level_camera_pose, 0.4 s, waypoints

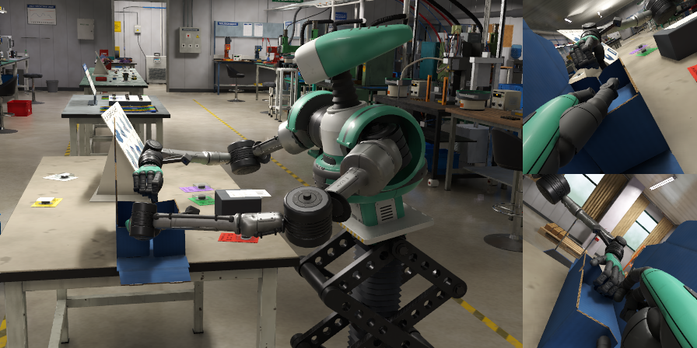R -262 427 1603, 9 83 -55, 11 -56 -82, 30, tips 16 16 107, 16 77 107, 7 44 75, -10 40 66, -21 39 60. L -229 482 1427, 6 87 48, 29 45 -85, 0, tips 65 -96 78, 23 -80 105, 5 -84 111, -13 -79 106, -32 -68 91. Base. Camera 494, 1 20 98, 100 -3 0
R435607651509583445511444418030t500500500i500500500m500500500r500500500l500500500 L443620607506587548529545415000t500500500i500500500m500500500r500500500l500500500 B500500500

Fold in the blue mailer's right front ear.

R443608641513583446516444419029t499500500i499500500r500501500l501500500 L443625607508586550529546416000t501501501
